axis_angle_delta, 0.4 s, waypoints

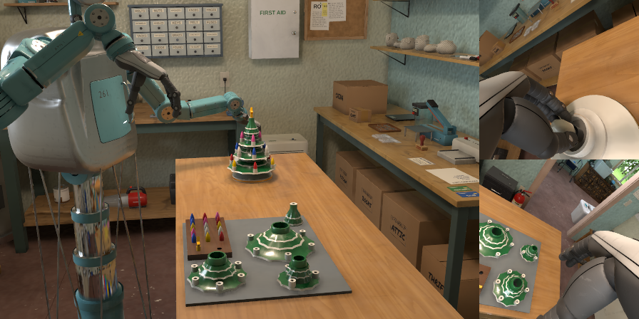R 429 -371 413, 0 0 -100, 100 0 0, 96, tips 15 -12 123, 21 106 124, 4 106 125. L 412 647 79, -2 0 -100, -54 -84 1, 14, tips 17 -31 124, 23 -59 125, 7 -62 124. Base. Camera 921 -1424 619, -25 93 -28, 97 26 -2

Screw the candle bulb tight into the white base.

right position: 0.0 0.0 0.0; rotation: -0.94 0.12 -0.31 0.1
left position: -0.1 0.0 0.0; rotation: -0.01 -0.01 -1.00 47.1; gripper: 0.0; thumb: -0.1 -0.8 -0.2; index: -0.1 0.4 -0.1; middle: 0.0 0.3 -0.1
base: 0.0 0.0 0.0
